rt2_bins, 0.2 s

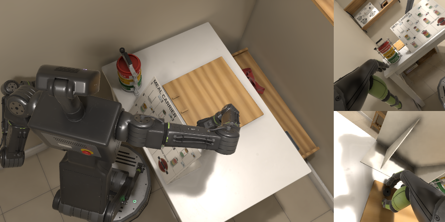R 242 -471 32, 0 0 -100, -53 85 0, 39, tips 15 19 124, 24 74 125, 6 73 125, -10 41 66, -22 39 59. L 232 250 144, 21 -31 -93, -55 75 -37, 96, tips 15 12 123, 21 -106 124, 4 -106 125, -13 -107 122, -28 -104 102. Base. Camera -356 -372 1650, 39 6 -92, 24 -97 4

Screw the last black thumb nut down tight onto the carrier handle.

0 128 128 122 128 128 128 150 128 128 128 128 128 128 128 128 128 128 128 128 128 128 128 128 128 128 128 128 128 0 128 128 128 128 128 128 128 128 128 128 128 128 128 128 128 128 128 128
